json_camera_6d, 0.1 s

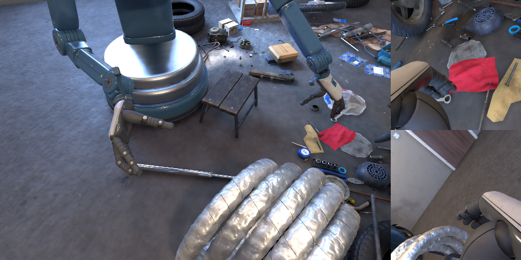R -128 50 713, 84 48 -23, -54 77 -34, 136, tips 21 -15 175, 30 148 177, 6 149 178, -18 150 173, -40 147 146. L 642 -112 1248, -8 57 82, -90 -40 19, 136, tips 22 15 175, 30 -144 178, 6 -149 178, -18 -149 173, -39 -144 148. Camera 1002, -3 -64 -77
{"right": {"position": [-0.128, 0.050, 0.713], "rotation": [-0.016, -0.415, -0.909, -0.536, 0.771, -0.343], "gripper": 0.136, "thumb": [0.021, -0.015, 0.175], "index": [0.030, 0.148, 0.177], "middle": [0.006, 0.149, 0.178], "ring": [-0.018, 0.150, 0.173], "little": [-0.040, 0.147, 0.146]}, "left": {"position": [0.642, -0.112, 1.248], "rotation": [-0.430, 0.720, -0.544, -0.899, -0.395, 0.187], "gripper": 0.136, "thumb": [0.022, 0.015, 0.175], "index": [0.030, -0.144, 0.178], "middle": [0.006, -0.149, 0.178], "ring": [-0.018, -0.149, 0.173], "little": [-0.039, -0.144, 0.148]}}

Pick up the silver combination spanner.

{"right": {"position": [-0.127, 0.050, 0.713], "rotation": [-0.018, -0.417, -0.909, -0.535, 0.772, -0.344], "gripper": 0.136, "thumb": [0.021, -0.015, 0.175], "index": [0.030, 0.148, 0.177], "middle": [0.006, 0.149, 0.178], "ring": [-0.018, 0.150, 0.173], "little": [-0.040, 0.147, 0.146]}, "left": {"position": [0.674, -0.121, 1.277], "rotation": [-0.356, 0.757, -0.548, -0.932, -0.329, 0.151], "gripper": 0.136, "thumb": [0.022, 0.016, 0.176], "index": [0.030, -0.149, 0.177], "middle": [0.006, -0.149, 0.178], "ring": [-0.018, -0.150, 0.173], "little": [-0.040, -0.147, 0.145]}}
